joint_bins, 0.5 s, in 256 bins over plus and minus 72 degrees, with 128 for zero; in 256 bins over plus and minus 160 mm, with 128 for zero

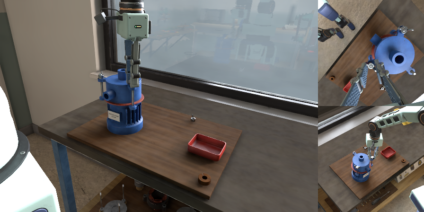R joints -34 29 -6 105 5 46 44, 448 235 212, 0 0 -100, 32 95 0, 23. Torso joints 438. Base. Camera 58 -273 423, 64 64 -42, 72 -69 4

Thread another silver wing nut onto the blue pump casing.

107 131 102 128 146 130 228 42 128 128 128 128
